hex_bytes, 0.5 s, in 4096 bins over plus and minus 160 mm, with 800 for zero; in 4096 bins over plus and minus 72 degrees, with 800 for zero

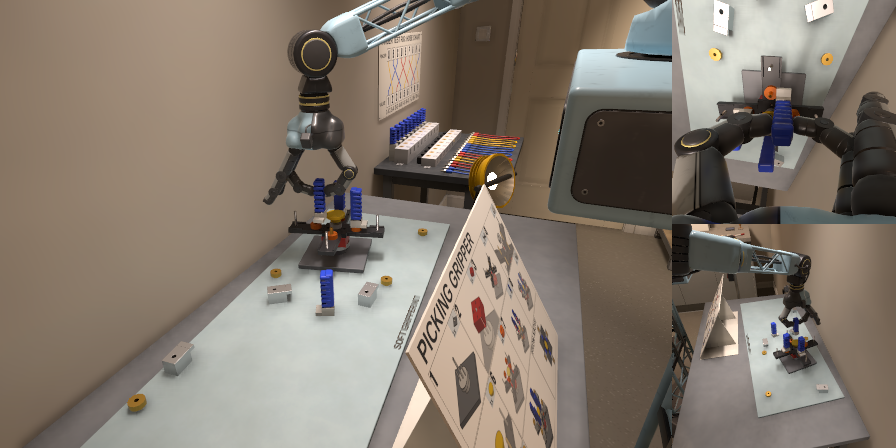R -48 319 828, -1 100 0, -98 -1 19, 18, tips 0 -24 158, 30 102 174, 0 18 160, -30 99 175. Camera 505, -2 43 90, 100 4 0

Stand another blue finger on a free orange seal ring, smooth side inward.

8087098A081780580EFA8800800800800800800800800800800800800
